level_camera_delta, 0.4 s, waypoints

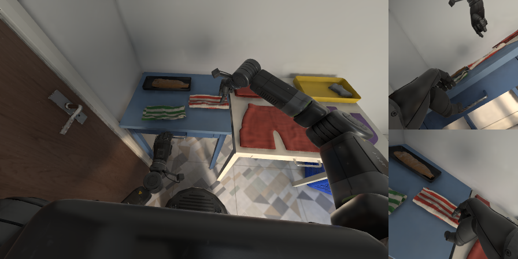R 135 468 499, -16 99 -6, 1 6 100, 25, tips 15 19 125, 15 74 126, 7 43 74, -10 40 66, -22 39 59. L -123 593 313, 8 67 74, -7 74 -67, 44, tips 15 -16 124, 21 -76 125, 4 -76 125, -12 -77 122, -27 -79 109. Base. Head 5 55. Camera 1373, 0 84 54, 100 0 0

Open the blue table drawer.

R500500501500500500499t500500500i500500500m500500500r500500500l500500500 L496549501515496499499t500499500i500500500m500499500r500500500 B500500500
